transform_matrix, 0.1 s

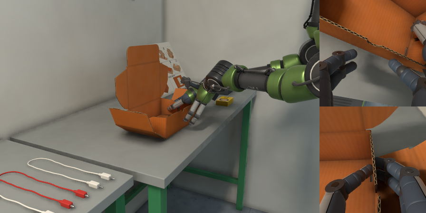R 583 -106 38, 83 1 -55, 1 -100 1, 0, tips 0 -5 144, 12 9 147, -12 8 146. L 445 4 59, 54 -11 -84, 23 -93 27, 53, tips 0 36 145, 12 -34 147, -12 -34 146. Base. Camera 39 954 387, 47 -84 -28, -87 -49 -1
right matrix: 0.551 0.014 0.834 0.583 0.018 -1.000 0.006 -0.106 0.834 0.012 -0.551 0.038; gripper: 0.000; thumb: 0.000 -0.005 0.144; index: 0.012 0.009 0.147; middle: -0.012 0.008 0.146
left matrix: 0.810 0.233 0.538 0.445 0.342 -0.933 -0.110 0.004 0.477 0.273 -0.836 0.059; gripper: 0.053; thumb: 0.000 0.036 0.145; index: 0.012 -0.034 0.147; middle: -0.012 -0.034 0.146
base: 0.000 0.000 0.000

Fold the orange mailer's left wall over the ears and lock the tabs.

right matrix: 0.540 0.006 0.842 0.579 -0.013 -1.000 0.015 -0.106 0.842 -0.019 -0.540 0.017; thumb: 0.000 0.012 0.135; index: 0.012 -0.008 0.140; middle: -0.012 -0.007 0.139
left matrix: 0.866 0.259 0.427 0.425 0.343 -0.930 -0.134 0.041 0.362 0.263 -0.894 0.063; thumb: 0.000 0.035 0.145; middle: -0.012 -0.035 0.147
